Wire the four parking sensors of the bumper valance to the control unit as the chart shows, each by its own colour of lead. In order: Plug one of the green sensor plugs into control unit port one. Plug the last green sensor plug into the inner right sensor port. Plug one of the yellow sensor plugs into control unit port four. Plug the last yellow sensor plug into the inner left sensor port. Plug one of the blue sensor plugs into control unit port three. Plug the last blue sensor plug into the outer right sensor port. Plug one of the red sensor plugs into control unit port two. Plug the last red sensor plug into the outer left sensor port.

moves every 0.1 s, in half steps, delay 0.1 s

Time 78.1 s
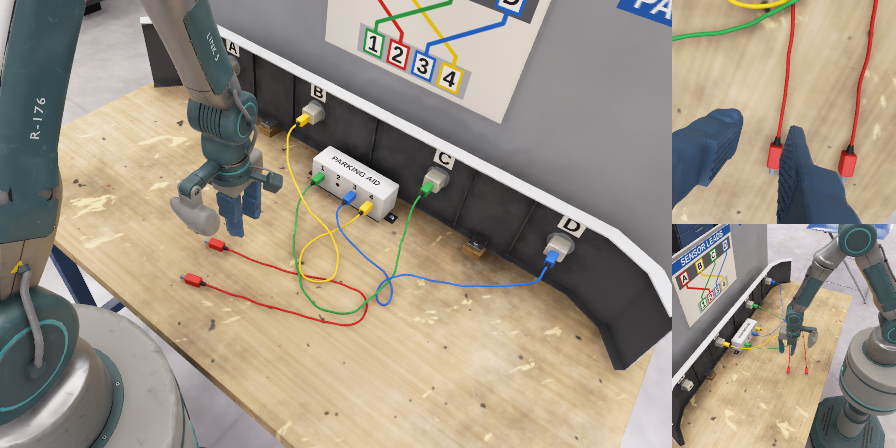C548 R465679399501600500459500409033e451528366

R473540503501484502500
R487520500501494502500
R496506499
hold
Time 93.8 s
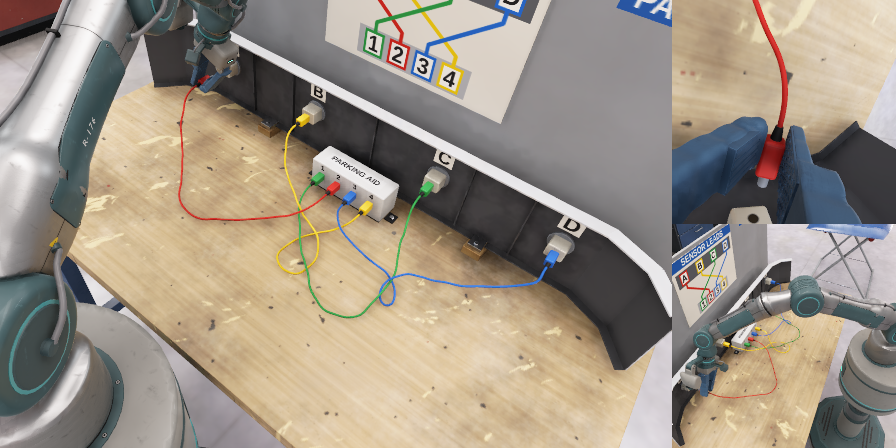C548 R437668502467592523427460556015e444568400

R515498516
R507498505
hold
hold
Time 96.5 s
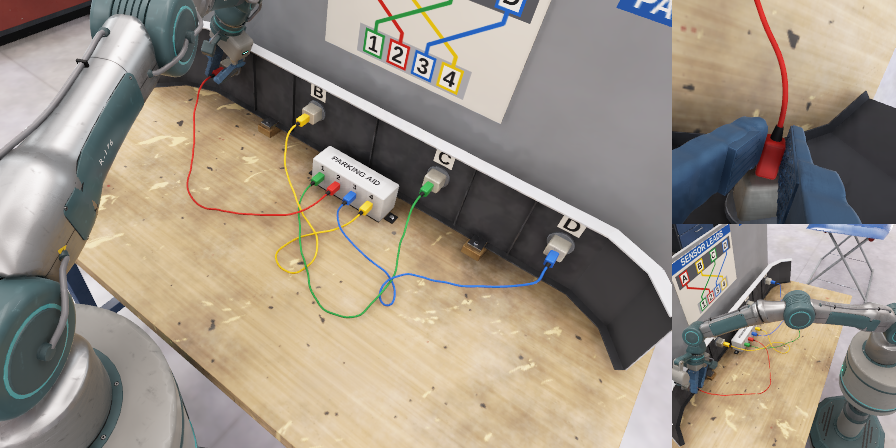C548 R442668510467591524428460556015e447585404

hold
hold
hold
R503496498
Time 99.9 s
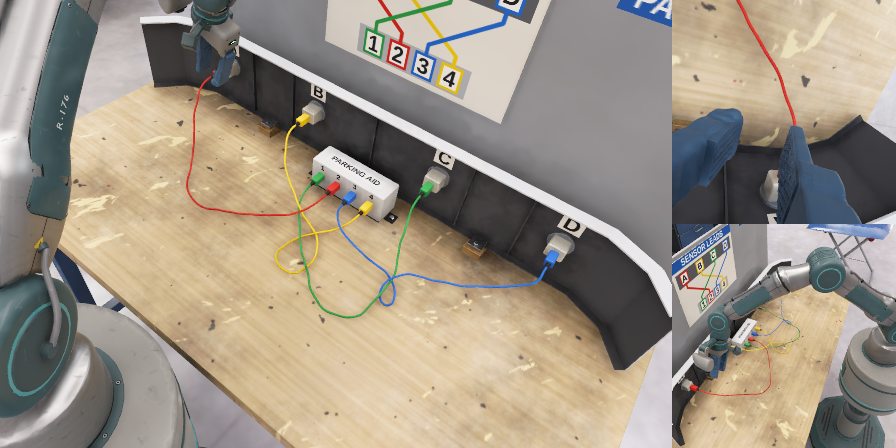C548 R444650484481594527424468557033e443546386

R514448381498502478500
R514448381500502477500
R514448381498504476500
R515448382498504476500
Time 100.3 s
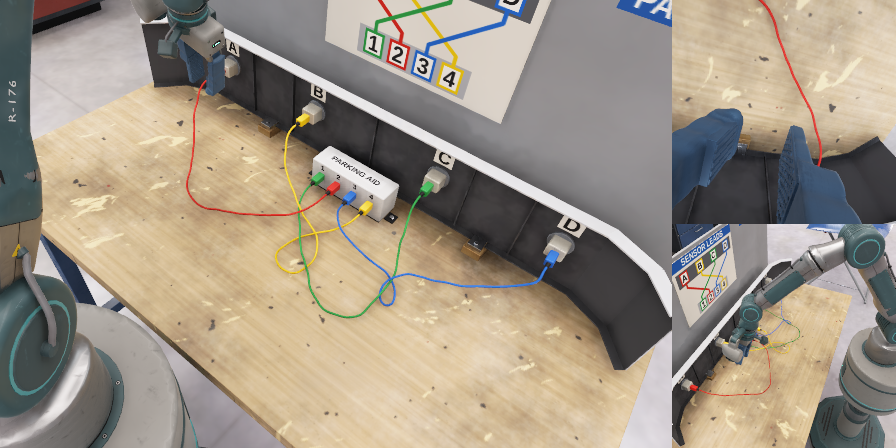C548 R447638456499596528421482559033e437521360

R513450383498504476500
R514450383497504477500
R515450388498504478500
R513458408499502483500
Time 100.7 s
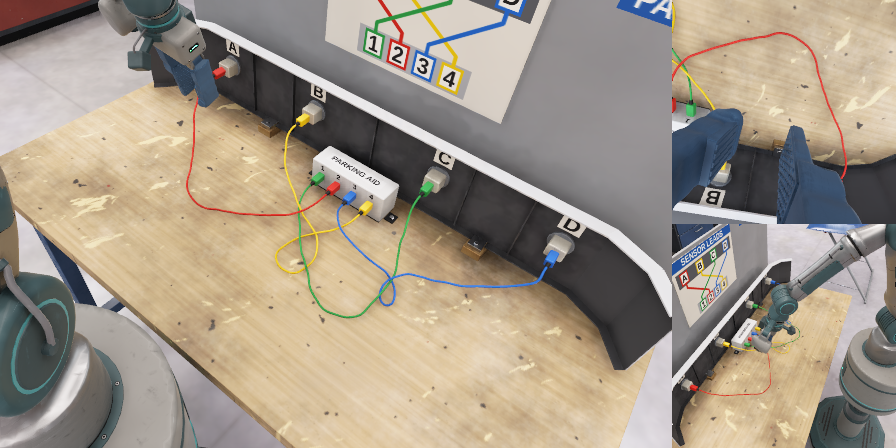C548 R449629435513595528420494560033e433512343

R509470431497502487500
R506482459497502492500
R502490480
hold
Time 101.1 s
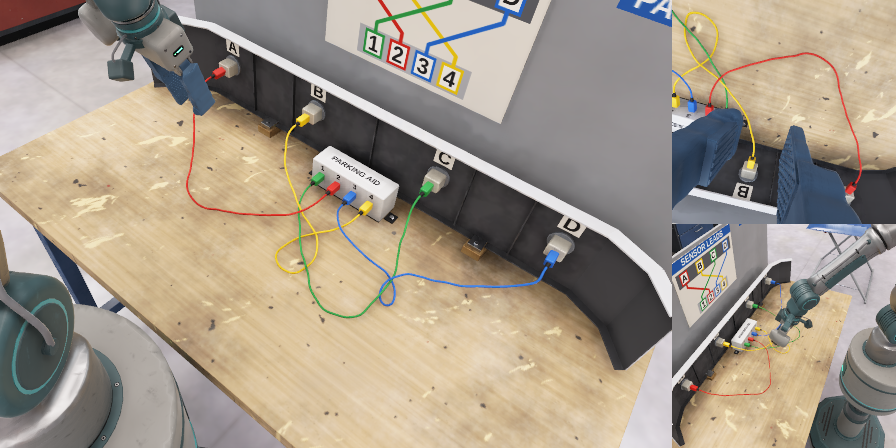C548 R451624422521594527421500561033e431508327

R500496497
hold
hold
hold
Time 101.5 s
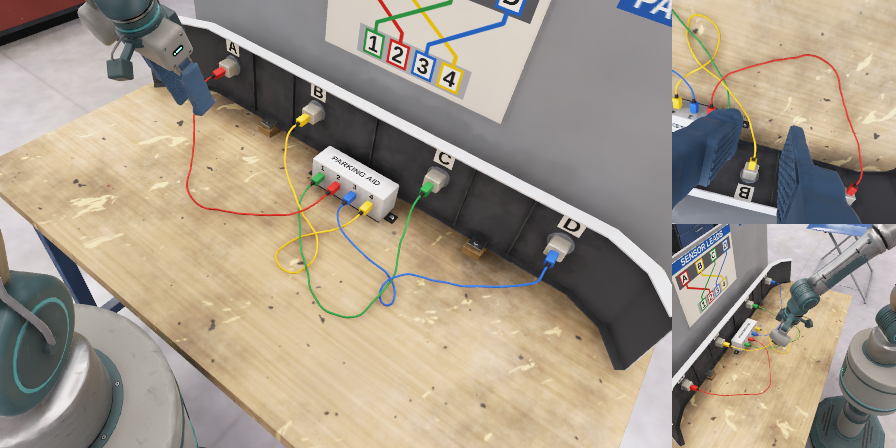C548 R451623422521594527421501561033e431508327

hold
hold
hold
hold
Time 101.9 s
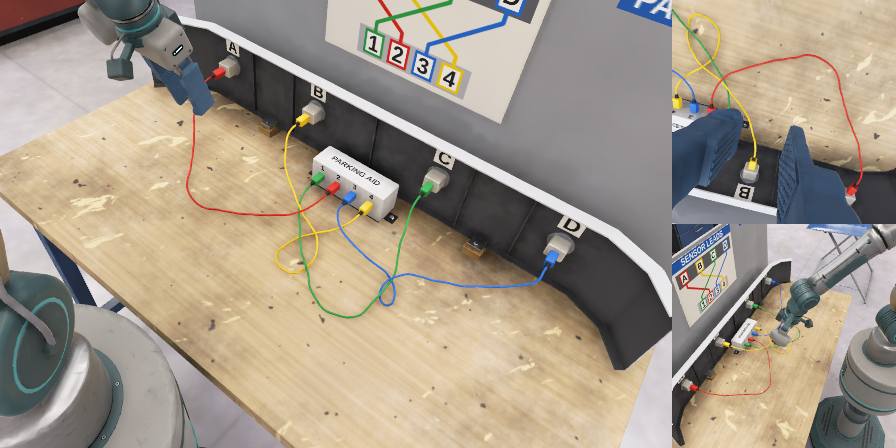C548 R451623422521594527421501561033e431508327

hold
hold
hold
hold
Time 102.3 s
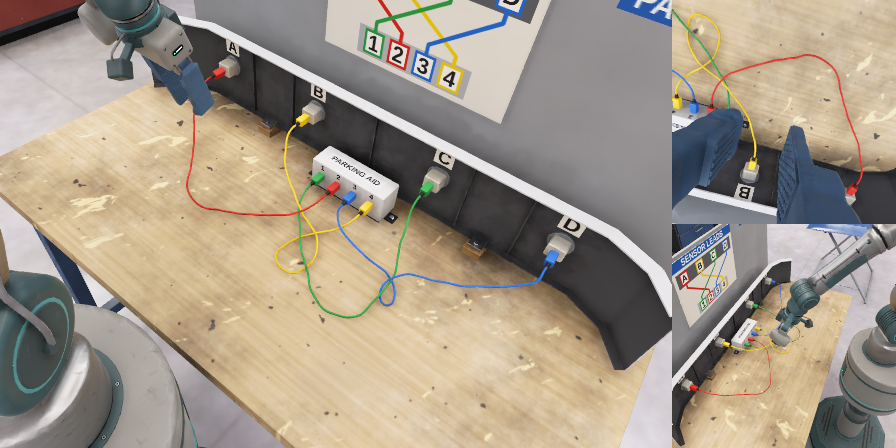C548 R451623422521594527421501561033e431508327

done
